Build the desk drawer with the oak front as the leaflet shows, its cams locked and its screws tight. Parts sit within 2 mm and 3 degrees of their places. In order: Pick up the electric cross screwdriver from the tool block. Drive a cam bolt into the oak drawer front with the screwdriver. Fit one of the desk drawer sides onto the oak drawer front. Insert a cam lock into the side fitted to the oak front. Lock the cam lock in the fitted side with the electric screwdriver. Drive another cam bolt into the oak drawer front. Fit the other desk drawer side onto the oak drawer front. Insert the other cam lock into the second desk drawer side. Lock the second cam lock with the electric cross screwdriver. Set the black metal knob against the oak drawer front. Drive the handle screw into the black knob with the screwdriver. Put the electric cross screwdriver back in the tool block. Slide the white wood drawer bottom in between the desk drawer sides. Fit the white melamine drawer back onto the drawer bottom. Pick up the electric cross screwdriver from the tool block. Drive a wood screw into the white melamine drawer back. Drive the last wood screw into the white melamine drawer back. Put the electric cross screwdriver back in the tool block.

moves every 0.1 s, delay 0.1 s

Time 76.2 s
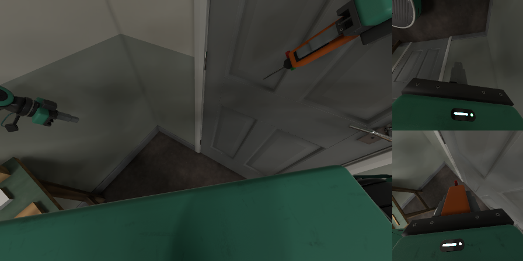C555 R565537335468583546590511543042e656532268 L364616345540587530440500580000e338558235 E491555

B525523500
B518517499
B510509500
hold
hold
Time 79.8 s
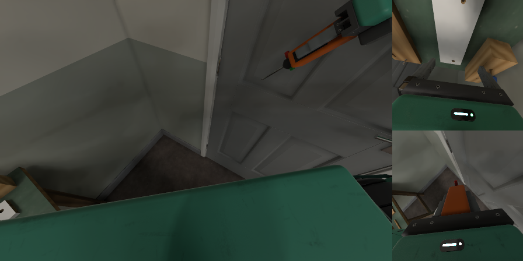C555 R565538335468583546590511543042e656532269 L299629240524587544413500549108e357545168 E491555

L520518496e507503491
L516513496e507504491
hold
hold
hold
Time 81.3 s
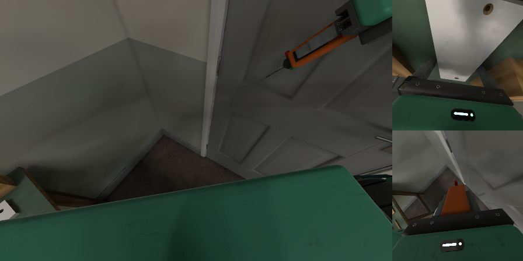C555 R565538335468583546590511543042e656532269 L306648241524587544412500548108e355551170 E491555

L501500500500500500460
L501500500500501500460
L500500500500500500490
L500500500500500500490
L500500500500500500490
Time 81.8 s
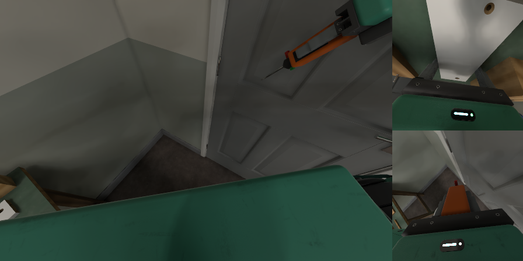C555 R565538335468583546590511543042e656532269 L306648242524587544412500548090e355551170 E491555

hold
hold
L501500499
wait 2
L500488499
L500476499
L501470499499501500500
L501471499
L502481499
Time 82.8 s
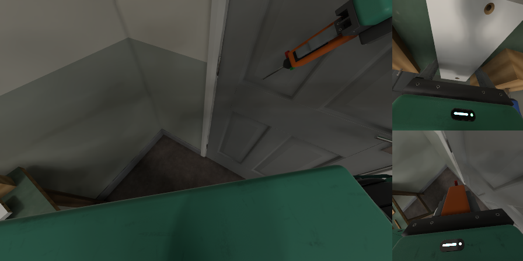C555 R565537335468583546590511543042e656532269 L306641241524587543412500548090e357547168 E491555

L501493499
hold
hold
R503490486
R505481472
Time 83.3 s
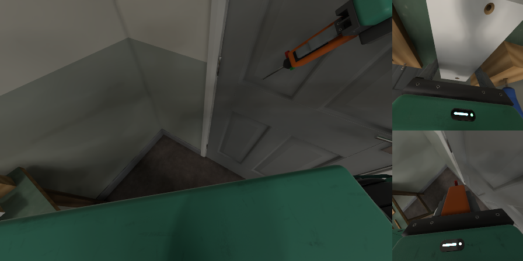C555 R565537335468583546590511543042e656532269 L307636242524587543413501549090e358545167 E491555

R507473460
R508469455
R507472461
R505480472
R503490485
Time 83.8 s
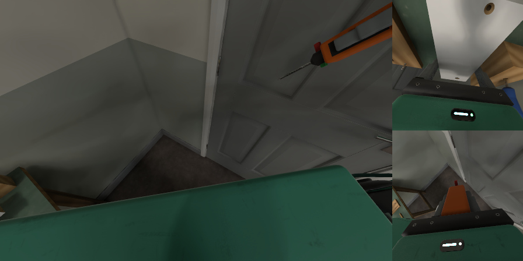C555 R568525317468583546590511543042e657533265 L306636242524587543413501549090e358545167 E491555

R502496494
hold
hold
hold
R501496499e500498502 L501495499e501499498
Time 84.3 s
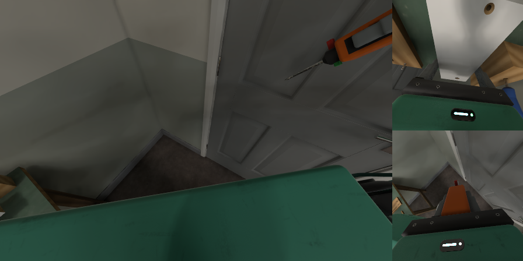C555 R569522313468583546590511543042e657532264 L306636242524587543413501549090e358545167 E491555

R501491499e500493502 L501490499e501494498
R501485499e500486500 L500484499e500486499
R502480499e500481499 L500480499e500481500
R502475499e500477499 L501475499e501478499
R501474499e499476500 L501474499e501478499
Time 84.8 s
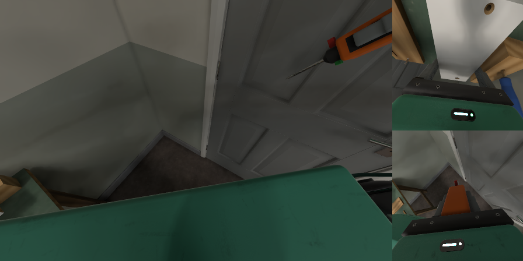C555 R569522313468583546590511543042e657533264 L306636241524587543413501549090e358547166 E491555

R501478499e499479500 L501477500e501480499
R501481499e500482500 L500481500e500483500
R501480499e500482500 L500480500e500482500
R501482499e500483500 L501481499e500482500
R502483499e500483499 L501482499e500483499
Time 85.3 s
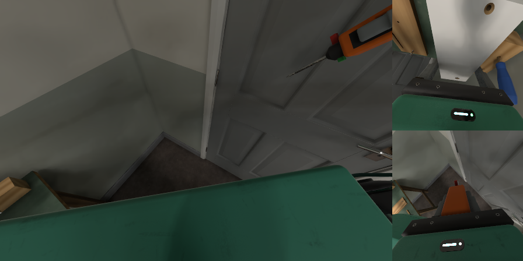C555 R569520313468583546590511543042e656531264 L306634242524587543413501549090e359546166 E491555

R502480499e500481499 L501480499e500482499
R501479499e500480500 L501479500e500480500
R501481499e500481501 L501480500e500481500
R501480499e500481500 L500479500e500480500
R502480499e500482500 L500480499e500481500
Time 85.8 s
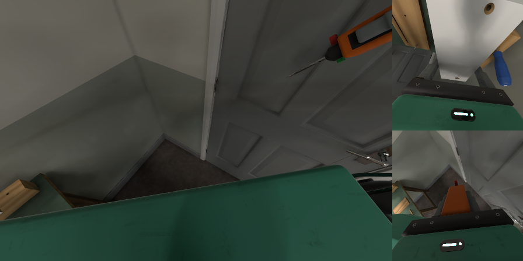C555 R569521313468583546590511543042e657532264 L306634242524587543413501549090e359546166 E491555

R502481499e500483500 L501482499e500482500
R501483499e500484500 L501483499e500483500
R501484499e500484500 L501483499e500485499
R501481499e500482500 L501480499e500483499
R501480498e500482500 L501480499e500481500
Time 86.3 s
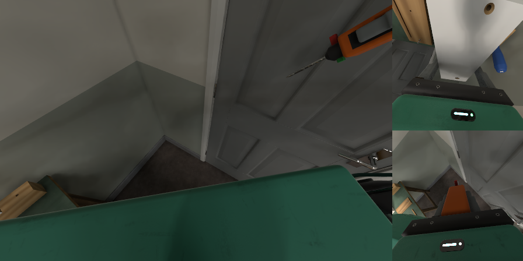C555 R569521313468583546590511543042e656532264 L306634241524587543413501549090e359546166 E491555

R502483498e500484499 L501483499e500483500
R502484499e501484499 L501483500e500485500
R501486499e501486501 L500486499e499483501
R501491499e501491501 L500491499e499488502
Le500496500
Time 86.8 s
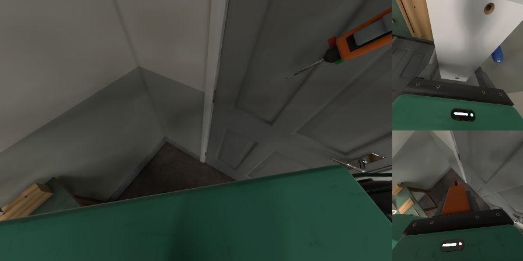C555 R569522313468583546590511543042e657532265 L306636241524587543413501549090e358546166 E491555

hold
hold
hold
B497496500
B492488500
B486479500
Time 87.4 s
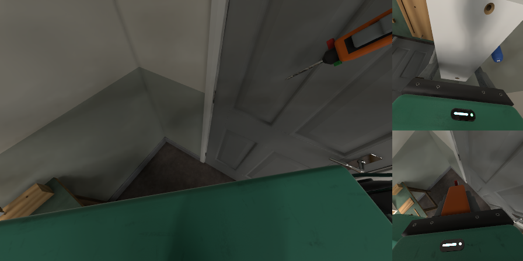C555 R569522313468583546590511543042e657532264 L307636241525587543413501549090e359546166 E491555

B480470500
B474462500
B469455500
B466451500
B464447500
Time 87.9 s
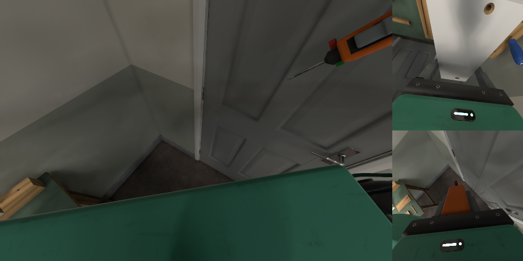C555 R569522313468583546590511543042e657533264 L307636241524587543413501549090e359546166 E491555

B463445500
B462444500
B463447500
B465449500
B468452500
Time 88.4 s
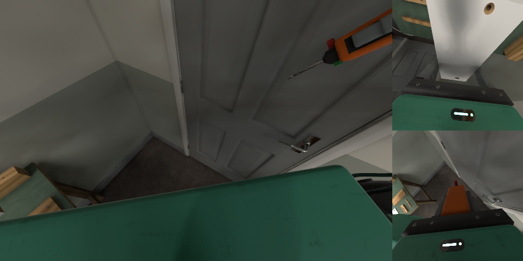C555 R569522313468583546590511543042e656532265 L306636241524587543413501549090e358546167 E491555

B472459499
B476466499
B482474500
B489483500
B495492500
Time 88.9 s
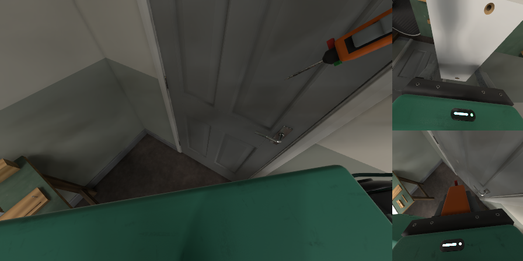C555 R569522313468583546590511543042e655532265 L306635242524587543413500549090e357546167 E491555

hold
hold
hold
hold
hold
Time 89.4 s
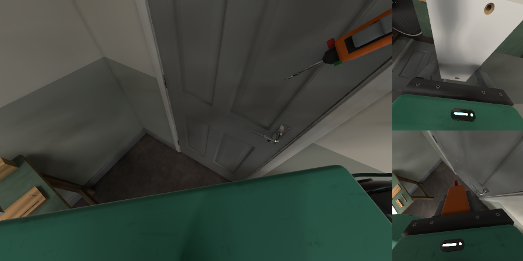C555 R569522313468583546590511543042e657532264 L307636241525587543413501549090e359546166 E491555

hold
hold
hold
hold
E511498
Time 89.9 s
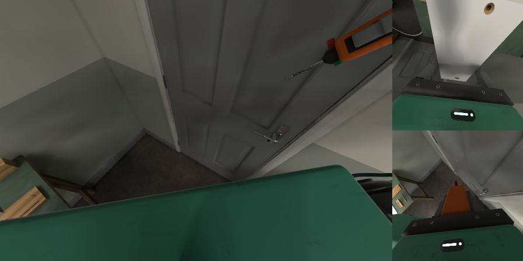C555 R569522313468583546590511543042e657532265 L306636241524587543413501549090e358546166 E491555

E533493
E564486
E595479
E623473
E643468
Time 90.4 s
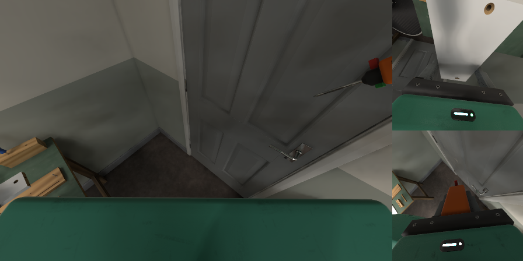C552 R584523295479583552597511522042e660533229 L313637282533587536425501566090e347547198 E504553

E655466
E657465
E648467
E630471
E605477
